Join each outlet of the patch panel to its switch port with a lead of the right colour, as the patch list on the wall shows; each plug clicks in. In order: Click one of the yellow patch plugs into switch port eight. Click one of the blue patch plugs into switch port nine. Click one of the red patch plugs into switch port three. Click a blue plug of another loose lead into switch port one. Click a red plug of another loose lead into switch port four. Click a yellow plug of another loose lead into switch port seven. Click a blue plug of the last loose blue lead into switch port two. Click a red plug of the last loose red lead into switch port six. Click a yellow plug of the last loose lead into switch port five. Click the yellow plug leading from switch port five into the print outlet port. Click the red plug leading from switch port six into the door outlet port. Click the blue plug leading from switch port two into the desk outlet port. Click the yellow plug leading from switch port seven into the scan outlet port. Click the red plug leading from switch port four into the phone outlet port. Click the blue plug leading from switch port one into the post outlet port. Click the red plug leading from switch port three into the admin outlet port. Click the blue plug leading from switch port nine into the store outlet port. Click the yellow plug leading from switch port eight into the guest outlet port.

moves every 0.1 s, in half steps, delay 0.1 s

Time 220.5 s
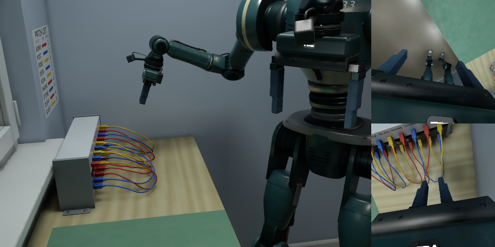C519 R456594589465593495487500599024e544570610 L547548393500600500427500569110e622505396

hold
hold
hold
hold
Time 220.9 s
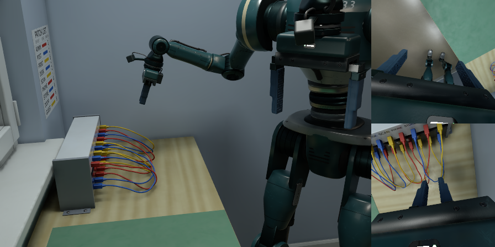C519 R456594589465594495487500599024e544570610 L547548392500600500427500569110e622505396

done
